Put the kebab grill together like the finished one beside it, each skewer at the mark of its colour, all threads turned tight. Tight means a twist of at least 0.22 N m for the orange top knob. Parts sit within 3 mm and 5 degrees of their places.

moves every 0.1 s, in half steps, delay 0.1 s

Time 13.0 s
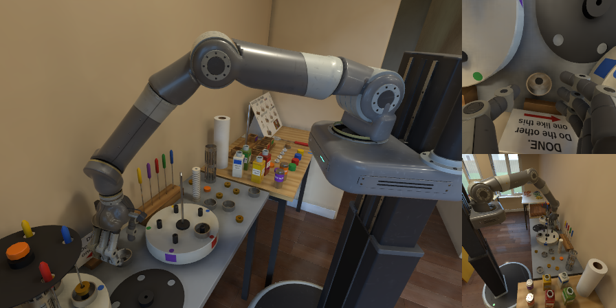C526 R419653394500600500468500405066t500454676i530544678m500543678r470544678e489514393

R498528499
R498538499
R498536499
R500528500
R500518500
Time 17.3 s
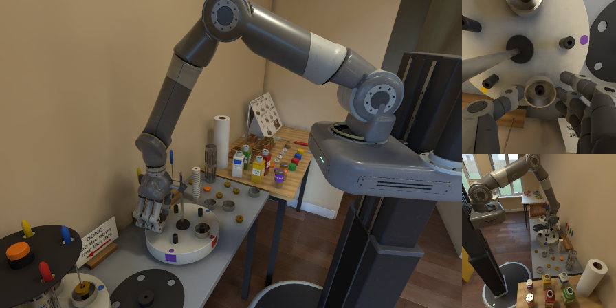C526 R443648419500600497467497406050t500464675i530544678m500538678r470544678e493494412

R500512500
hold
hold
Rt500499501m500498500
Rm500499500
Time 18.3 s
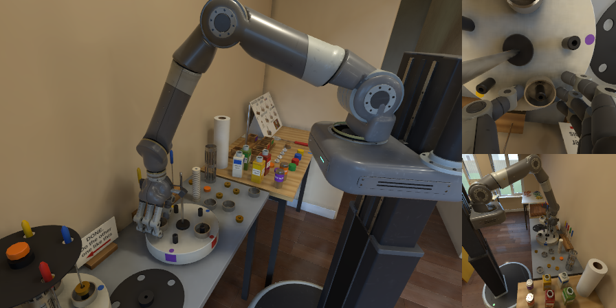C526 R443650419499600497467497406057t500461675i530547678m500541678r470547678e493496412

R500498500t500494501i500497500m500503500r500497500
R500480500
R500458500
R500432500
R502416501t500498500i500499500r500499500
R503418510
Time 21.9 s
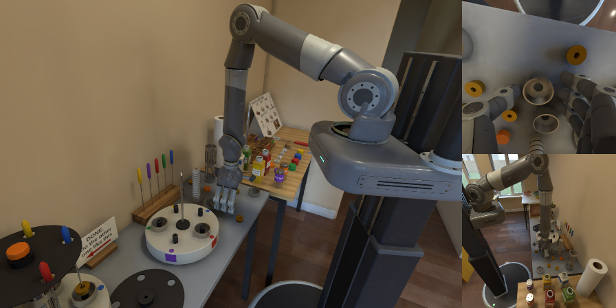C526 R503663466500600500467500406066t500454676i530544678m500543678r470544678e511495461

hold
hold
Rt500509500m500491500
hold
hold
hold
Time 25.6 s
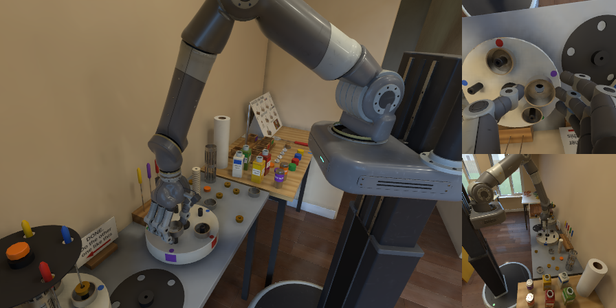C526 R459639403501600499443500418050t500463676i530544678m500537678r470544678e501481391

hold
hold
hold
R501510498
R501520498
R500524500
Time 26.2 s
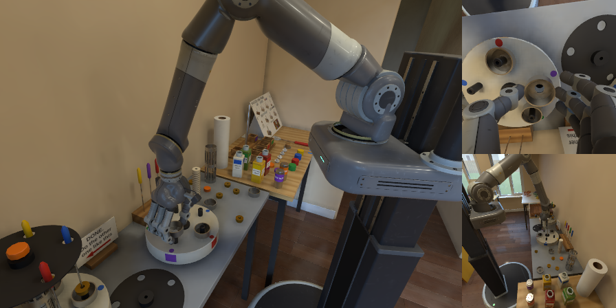C526 R460640403501600499443500418050t500463676i530544678m500537678r470544678e500483391

R500524500
R500528500
R500530500
R500526500
R500516500
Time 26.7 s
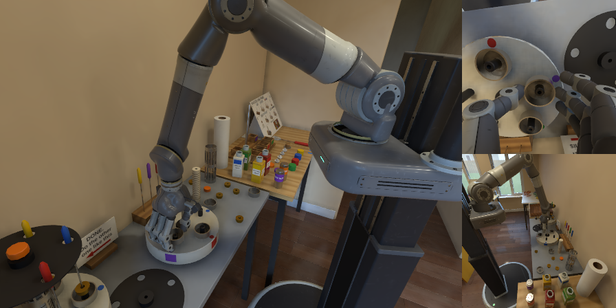C526 R459648403501600499443500418050t500463676i530544678m500537678r470544678e497489392

R500508500
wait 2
Rt500500499m500498500
Rt500500499m500499500
Rt500499500i500501500m500501500r500501500
Rt500499500i500503500m500502500r500503500
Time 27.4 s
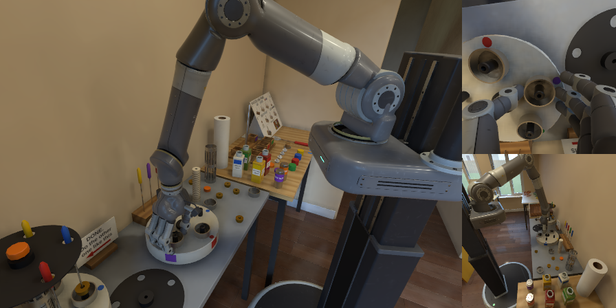C526 R459649403501600499443500418052t500462676i530544678m500537679r470544678e496489393

Rt500497500i500504500m500503500r500504500
Rt500496500i500505500m500504500r500505500
Rt500493500i500502500m500505500r500502500
R500496500i500499500r500499500
R502478501i500496500r500496500
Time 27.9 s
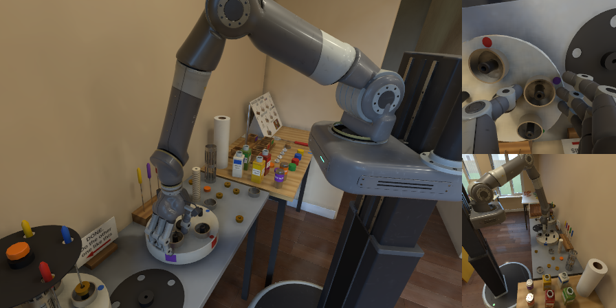C526 R459649403501600499443500418063t500456676i530548678m500543679r470548678e496489393

R502454501t500498500i500495500r500495500
R500422500
R502398501500502500500e549426479
R504384505
R509380509501502498500
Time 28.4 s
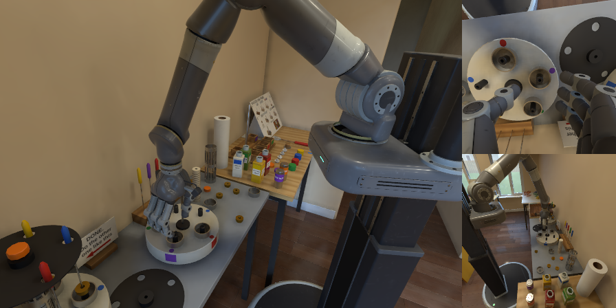C526 R460626403500600499442499418066t500454676i530544678m500544679r470544678e508472390

R513380516501506498500
R519384526501508498500
R527396534501512498500
R535410544501514498500
R543438553503516500500
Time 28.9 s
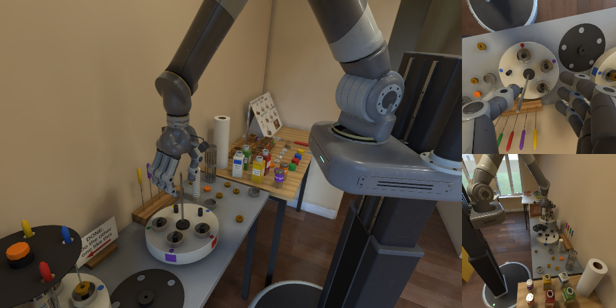C526 R466596411499600500435499424066t500454676i530543678m500544679r470543678e528452393

R549464562503520500500e542470513
R558490573503524500500e527480517
R567508582504526501500e517486524
R574516589504528501500e512490531
R576518593503530502500e509492536
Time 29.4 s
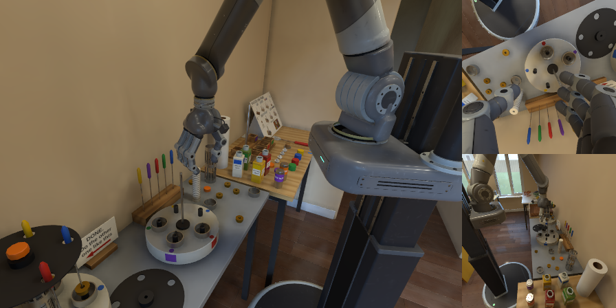C526 R483593432498600503419500441066t500454676i530543678m500544679r470543678e536446399

R578520594503530502500
R576520593504530501500
R576520593504530501500
R574520592504528501500
R572530588504526501500
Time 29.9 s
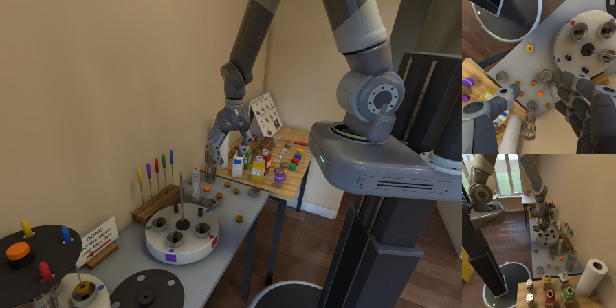C526 R505599458497600506406499467066t500454676i530543678m500544679r470543678e537445413

R567540582504524501500
R557550568504518501500e472528566
R547556555503512500500e475534570
R538560547503510500500e487536584
R534562542503508500500e499536595
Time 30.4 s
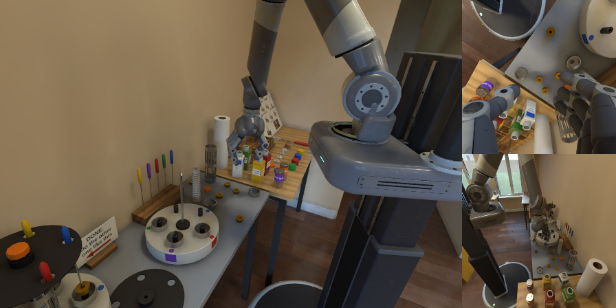C526 R520614476498600509402500483066t500454676i530543678m500544679r470543678e531453434

R532564538502506501500e509540602
R527568534502506501500e521544606
R526572533502504501500
R524576535502502501500
R527582531502502501500
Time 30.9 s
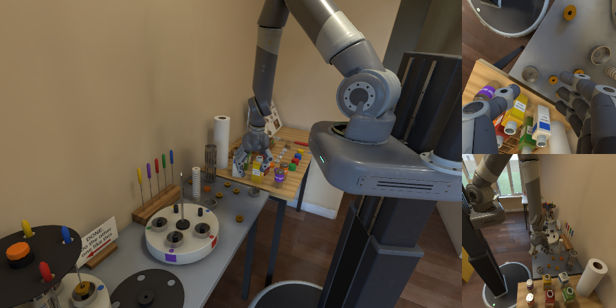C526 R528634487499599510401501487066t500454676i530543678m500544679r470543678e535468463

R525590530500502503500
R522584528e540580589
R516562519e530560561
R509536509e520536534
R503514502e511516515
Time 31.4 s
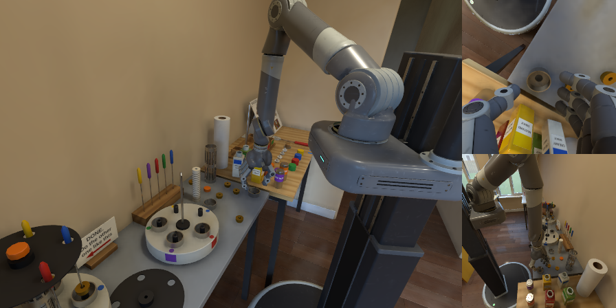C526 R533653493499599510401500488066t500454676i530543678m500544679r470543678e542486482

R502502501e507504505
Re503500502
hold
hold
R498514499
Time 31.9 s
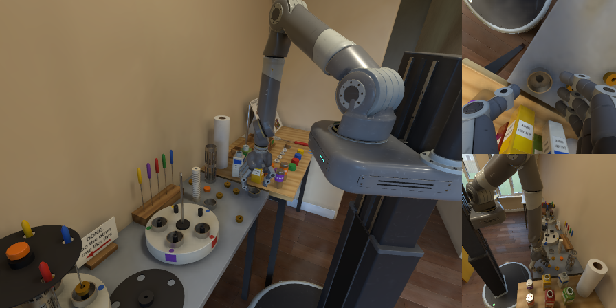C526 R533653493498599510401500488066t500454676i530543678m500544679r470543678e543486483

R496528499
R497536500
R499534502501500498500
R500528500e499528512
R498518499500500500500
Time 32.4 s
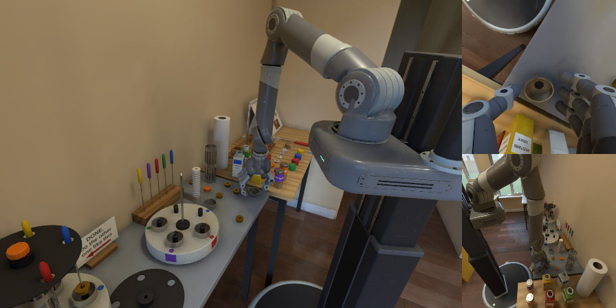C526 R532662493499599510401500488066t500454676i530543678m500544679r470543678e541495486

R501508498
R500502500
hold
hold
Rt500509500m500491500
hold
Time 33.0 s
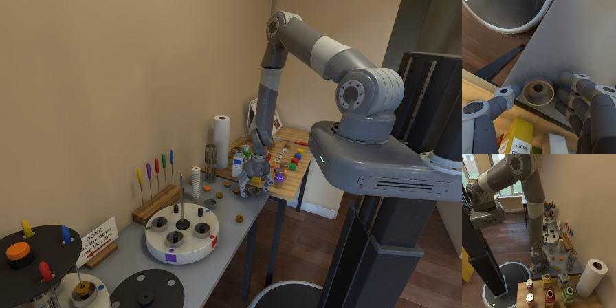C526 R532663493499599510401500488066t500455676i530543678m500544679r470543678e542496487

hold
hold
Rt500504500m500496499
Rt500506499m500494498
Rt500507499m500492497
Rt500508499m500491497
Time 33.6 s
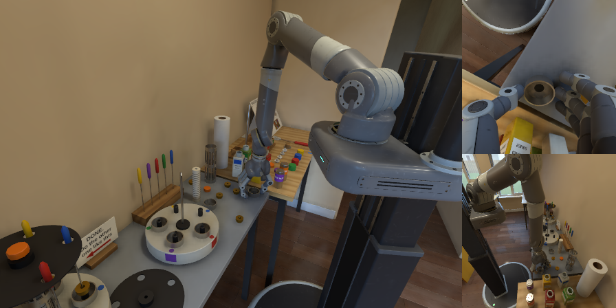C526 R532663493499599510401500488051t500462676i530543678m500537678r470543678e542496487

Rt500508498m500489497
Rt500508498m500487498
hold
hold
R495480497
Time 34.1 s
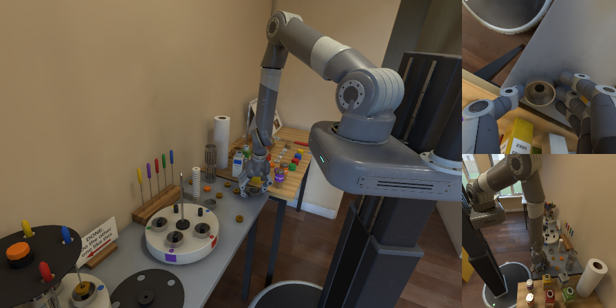C526 R532663493499599510401500488050t500463676i530543678m500537678r470543678e542496487

R485460490
R461444475t500500499m500496500
R442436461500502500500m500495500
R434442455m500493499
R435452456500502497500t500502500m500491498
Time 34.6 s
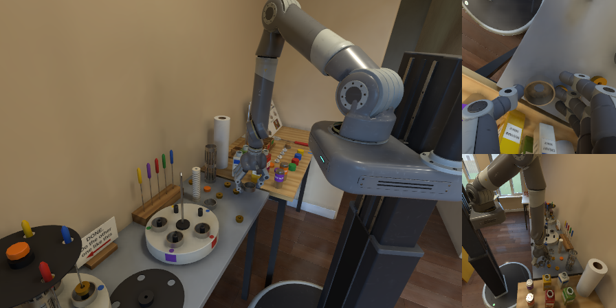C526 R523650486498599510401499489052t500461676i530543678m500536679r470543678e531482472

R437458458t500505500m500490497
R437460458t500507500m500490497
R440462460500502500500
R439464459
R434462455500502497500t500504499m500500501e453484383
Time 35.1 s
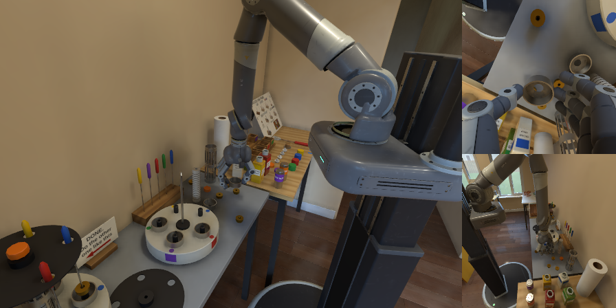C526 R505638475499599510400500491050t500461676i530543678m500535678r470543678e514473443

R426458452t500506498e467484388
R421458446500502497500t500508498e480484397
R414454441t500508497m500496499e485488396
R406452438501502498500t500508498m500492498
R404454434501502498500t500506499m500489497
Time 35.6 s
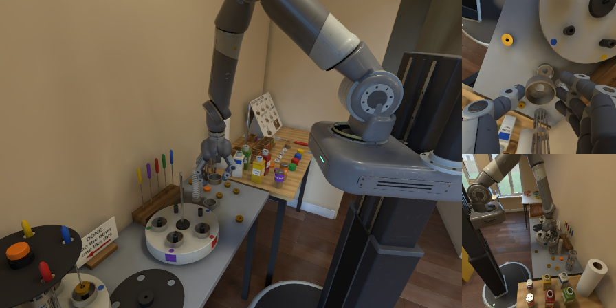C526 R483626460501600509400501492051t500465675i530543678m500539679r470543678e508469413

R408464437500502500500
R411478442500502500500
R423502450498502499500t500498501m500495499
R439526459t500498501m500493499
R455550470500502500500t500497501m500490498
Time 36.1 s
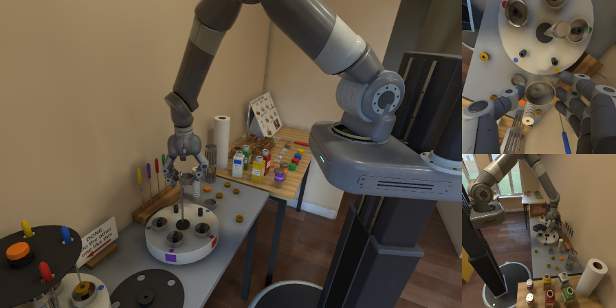C526 R459621444502600509400503495051t500463676i530543678m500538678r470543678e503476396

R469572481t500499501m500488498
R482576487t500503500m500488498
R492562494t500507499
R498536499
R502514501
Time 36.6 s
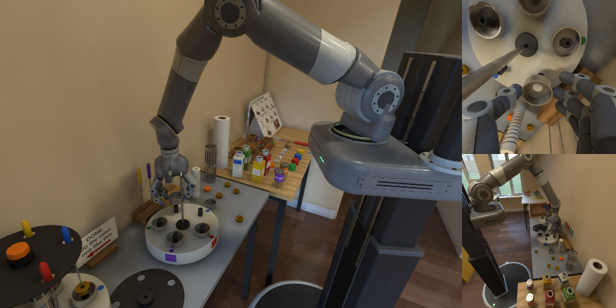C526 R453638439503599510400503496050t500459677i530543678m500533678r470543678e496489396

hold
hold
hold
hold
R497508500
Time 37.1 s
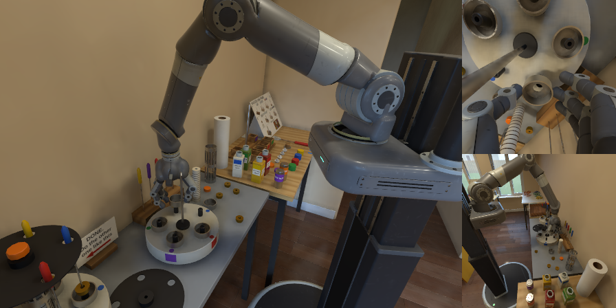C526 R453639439502600509400502495050t500459677i530543678m500533678r470543678e496489397

R493518500
R494522501
R497524500e491520499
R500526500e491522499
R501530498
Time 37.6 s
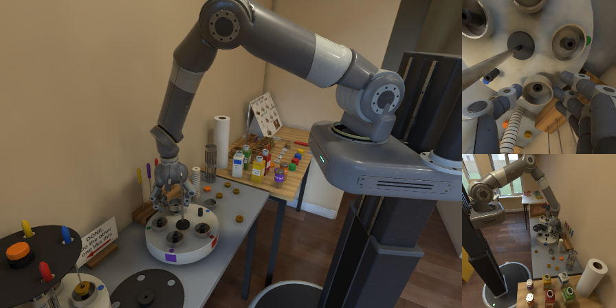C526 R452645439502600509400503495050t500459677i530543678m500533678r470543678e493495397

R500526500
R500518500
hold
hold
hold
Rt500503499m500501500
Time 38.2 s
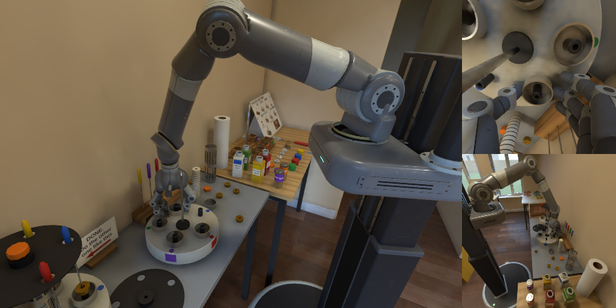C526 R452649439502600509400502495050t500459677i530543678m500533678r470543678e492498397

Rt500501500
Rt500499500i500501500r500501500
R500500500t500497500i500503500m500501500r500503500
Rt500496500i500504500m500502500r500504500
Rt500495500i500505500m500503500r500505500
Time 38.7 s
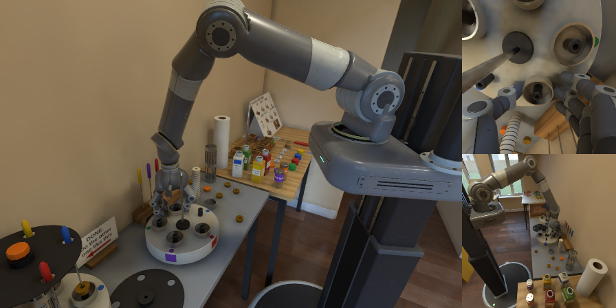C526 R452649439502600509400502495054t500458677i530544678m500536678r470545678e492498398

Rt500495500i500501500m500505500r500501500
R502496501t500497500i500498500m500507500r500497500
R502480504500506500500t500499499i500496500
R504460508500516500500
R511450513497536500500
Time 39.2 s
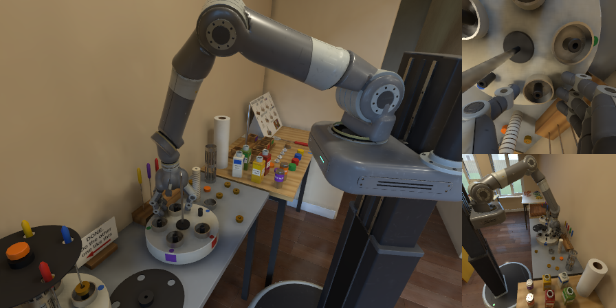C526 R452646440502600509400502499066t500454676i530545678m500543678r470545678e494495397

R519448521494556501500
R520452527494566501500
R522456528494568501500
R522458528496570502500e509484491
R524460529497570500500t500501500
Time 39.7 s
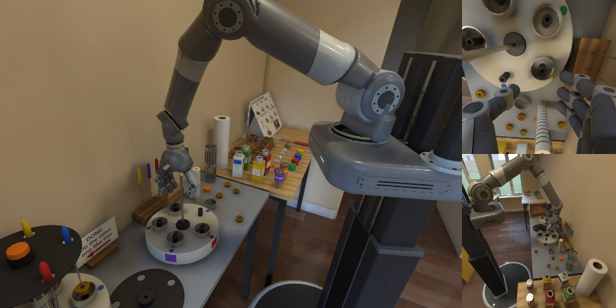C526 R457632446504600503415502553066t500454676i530544678m500543678r470544678e497487396

R525464527496570502500
R526468529498570503500
R528470530498570503500
R529472528498570503500
R532476528499570504500e505494489
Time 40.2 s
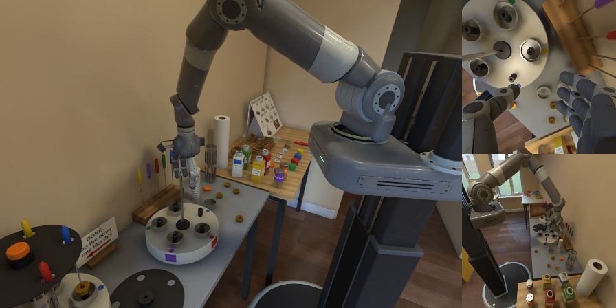C526 R465623454501600498469502595066t500454676i530544678m500543678r470544678e499483396

R535482527500570503500
R537488524500570503500
R537494527502570504500
R537510524502568504500
R532528520503568502500
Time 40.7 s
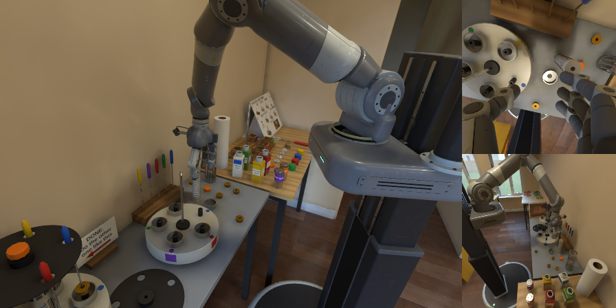C526 R475619462496600500538502593066t500454676i530544678m500543678r470544678e499483393

R526544519503568502500
R522556513503568502500
R519570511505570503500e471576482
R515580510506570502500
R513586509504566501500
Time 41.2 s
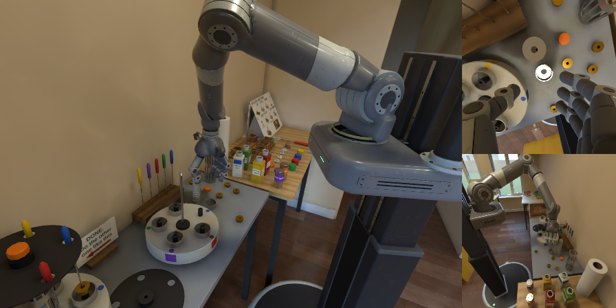C526 R481635466496600506588501548066t500454676i530544678m500543678r470544678e492502389

R510586507504560501500
R508568506504546501500
R504544501504530501500
R502522501502514501500
hold
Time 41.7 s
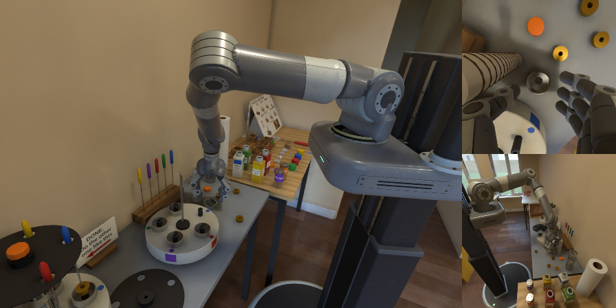C526 R483653467499600510600500506066t500454676i530544678m500543678r470544678e489517388

R500500500500500500500
hold
hold
R500512503502500501500
R499528504
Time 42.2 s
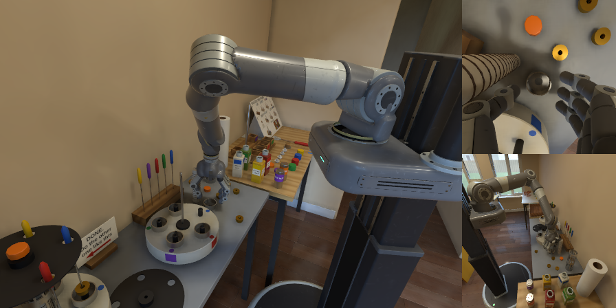C526 R483654467499599510600500505066t500454676i530544678m500543678r470544678e489518388

R500536503
R500536500
R502528501e498528499
R500518500
R498508499
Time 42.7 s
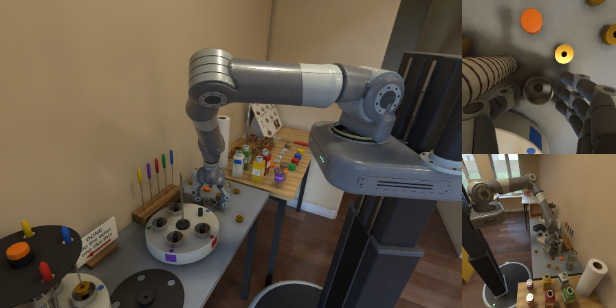C526 R483663468499599510600500505066t500454676i530544678m500543678r470544678e488526390

hold
hold
Rt500509500m500491500
hold
hold
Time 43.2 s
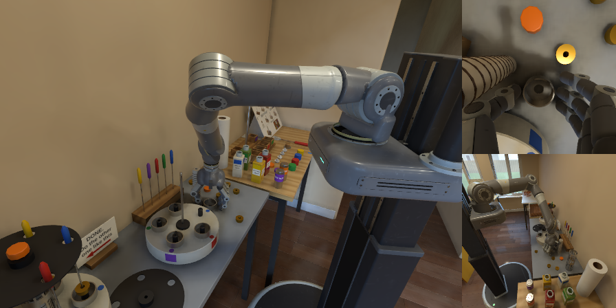C526 R483663468499599511600501505055t500459676i530544678m500538679r470544678e488526390

hold
Rt500505500m500496499
Rt500507499m500494498
Rt500508499m500492498
Rt500509498m500489497
Rm500487497
Rt500508497m500485497
hold
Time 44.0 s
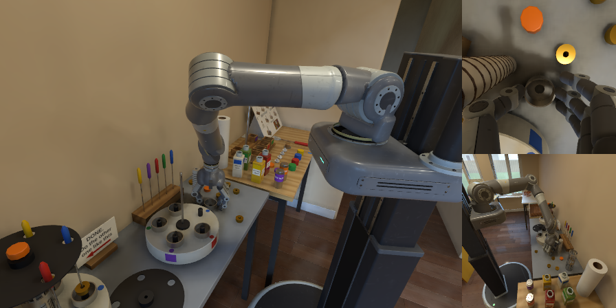C526 R483663468499599511600501505050t500463676i530544678m500537678r470544678e488526390

hold
R499486494
R498466486
R492444470
R490426459501500498500
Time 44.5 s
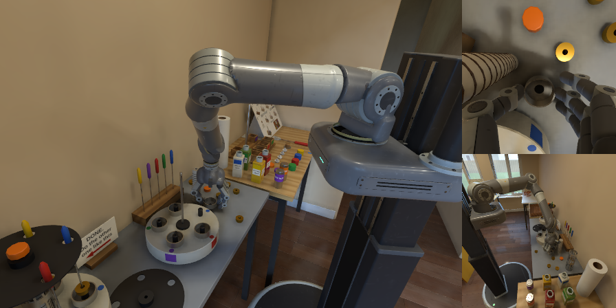C526 R483658466499599511600501505050t500463675i530544678m500536678r470544678e489519386

R487414446501498498500
R487414439500492500500
R485430438500484500500e536438442
R485454438500478500500e533456447
R484482437500478500500e527476455
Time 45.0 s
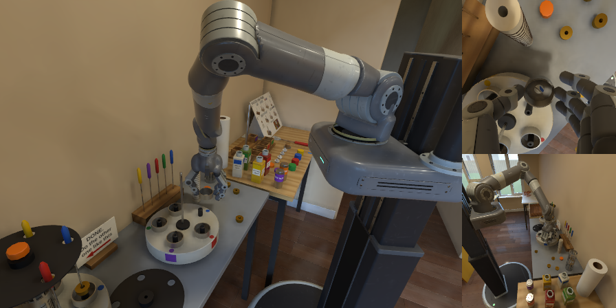C526 R479637450497599511599501514050t500463675i530543678m500536678r470544678e499501369

R484504440500482500500e521494461
R487516449500488500500
R492518463
R497510480
R499502494497500500500
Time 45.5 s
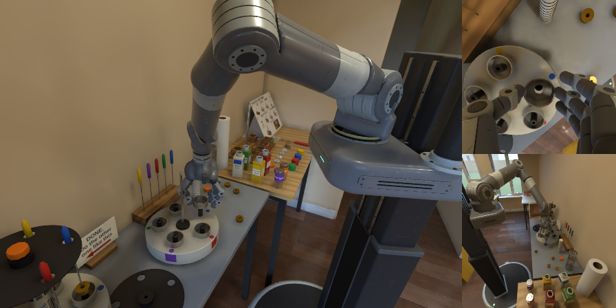C526 R476638436496599511597501526050t500463675i530543678m500536678r470544678e502501361

hold
R499500502
hold
hold
R500510503
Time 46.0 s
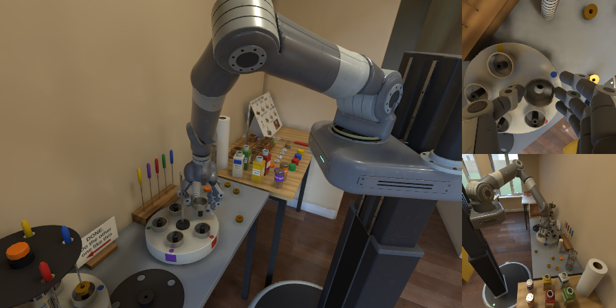C526 R475638436496599510597501526050t500463675i530543678m500536678r470544678e502501362

R502520504
R502524504
R502524501
R500528500
R502532501
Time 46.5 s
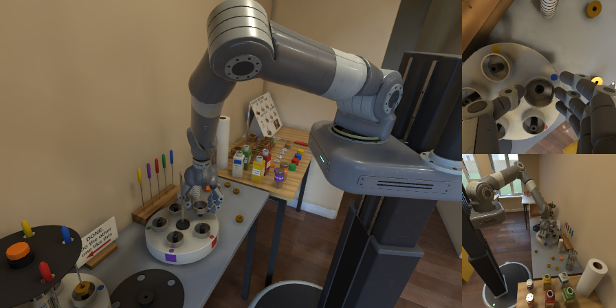C526 R476644437496599510597501526050t500463675i530543678m500536678r470544678e499506364

R500526500
R500516500
hold
R500502500
Rt500501501m500497500
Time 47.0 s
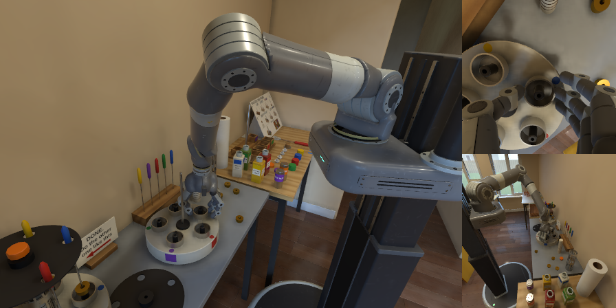C526 R476649437496599510597501526050t500463675i530543678m500536678r470544678e498509364

Rm500496500
R500502500502500501500
Rt500502500m500498500
Rt500501499i500501500m500501500r500501500
Rt500499499i500503500m500502500r500503500
Rt500497499i500504500m500503500r500504500
Rm500503499r500505500
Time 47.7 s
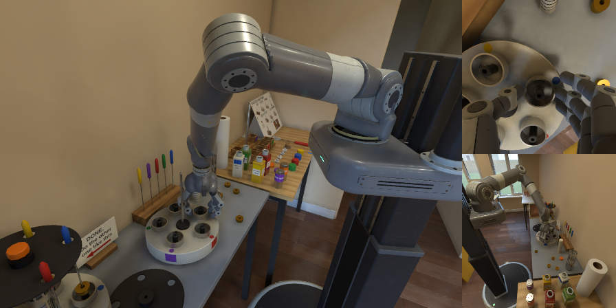C526 R476649437496599511597501526057t500459676i530547678m500540678r470545678e498509364

Rt500497500i500499500
R502498501i500497500m500502500r500505501
R503488502t500499500r500505501
R507474505t500498500m500502500r500502500
R520458514498500499500t500497500m500502500r500498500
R533450523496500499500t500497500r500494500
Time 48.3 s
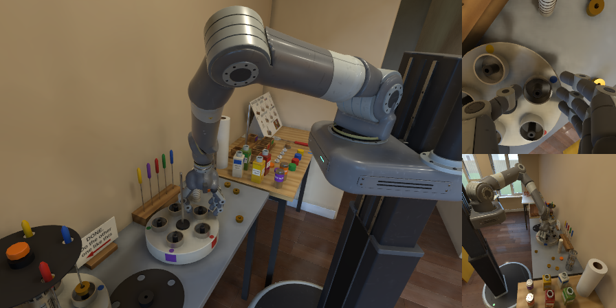C526 R478644438496599510597501526062t500457676i530544678m500542678r470549678e499504365

R542460527494500498500e501464523
R549476525495500497500t500498500e498478523
R555496522497500498500e491490530
R564516521497500498500e484506533
R576536517495500497500e478526538
